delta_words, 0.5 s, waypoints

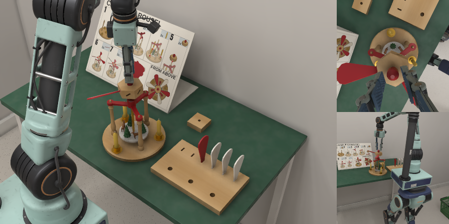R -115 779 1050, 1 100 1, 0 1 -100, 34. Base. Camera 1061, 0 67 75, 100 0 0

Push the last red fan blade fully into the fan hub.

R right 60 up 53 near 31 ccw 11 B500500500
